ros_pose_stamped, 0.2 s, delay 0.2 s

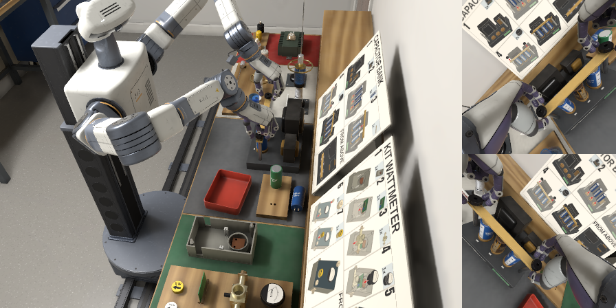R 523 -83 143, -1 0 -100, 97 24 -1, 30, tips 15 24 124, 23 70 125, 7 69 126, -10 40 66, -21 39 59. L 523 120 144, 0 1 -100, -98 21 0, 31, tips 15 -24 124, 24 -70 126, 6 -69 125, -10 -41 66, -21 -39 60. Base. Camera 673 -1024 986, -18 70 -69, 98 19 -7
right_pose: {position: {x: 0.5232, y: -0.0826, z: 0.1427}, orientation: {x: -0.615, y: -0.789, z: 0.002, w: 0.002}}
right_gripper: {position: 0.0301}
right_thumb: {thumb_x: 0.0151, thumb_y: 0.0244, thumb_z: 0.1244}
right_index: {index_x: 0.0234, index_y: 0.0695, index_z: 0.1252}
right_middle: {middle_x: 0.0065, middle_y: 0.0695, middle_z: 0.1256}
right_ring: {ring_x: -0.0100, ring_y: 0.0401, ring_z: 0.0660}
right_little: {little_x: -0.0213, little_y: 0.0389, little_z: 0.0594}
left_pose: {position: {x: 0.5232, y: 0.1197, z: 0.1439}, orientation: {x: -0.629, y: 0.777, z: 0.004, w: 0.002}}
left_gripper: {position: 0.0307}
left_thumb: {thumb_x: 0.0149, thumb_y: -0.0238, thumb_z: 0.1240}
left_index: {index_x: 0.0241, index_y: -0.0698, index_z: 0.1258}
left_middle: {middle_x: 0.0062, middle_y: -0.0693, middle_z: 0.1250}
left_ring: {ring_x: -0.0098, ring_y: -0.0405, ring_z: 0.0657}
left_little: {little_x: -0.0210, little_y: -0.0394, little_z: 0.0598}
base: {forward: 0.0000, left: 0.0000, turn_left: 0.000}

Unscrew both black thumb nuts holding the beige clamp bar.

right_pose: {position: {x: 0.5242, y: -0.0826, z: 0.1426}, orientation: {x: -0.861, y: -0.509, z: 0.003, w: -0.001}}
right_gripper: {position: 0.0299}
right_thumb: {thumb_x: 0.0152, thumb_y: 0.0245, thumb_z: 0.1245}
right_index: {index_x: 0.0236, index_y: 0.0697, index_z: 0.1252}
right_middle: {middle_x: 0.0066, middle_y: 0.0694, middle_z: 0.1257}
right_ring: {ring_x: -0.0101, ring_y: 0.0401, ring_z: 0.0656}
right_little: {little_x: -0.0207, little_y: 0.0390, little_z: 0.0591}
left_pose: {position: {x: 0.5237, y: 0.1190, z: 0.1434}, orientation: {x: -0.319, y: 0.948, z: 0.001, w: -0.002}}
left_thumb: {thumb_x: 0.0150, thumb_y: -0.0239, thumb_z: 0.1240}
left_index: {index_x: 0.0240, index_y: -0.0698, index_z: 0.1258}
left_middle: {middle_x: 0.0062, middle_y: -0.0698, middle_z: 0.1252}
left_ring: {ring_x: -0.0098, ring_y: -0.0401, ring_z: 0.0651}
left_little: {little_x: -0.0208, little_y: -0.0394, little_z: 0.0600}
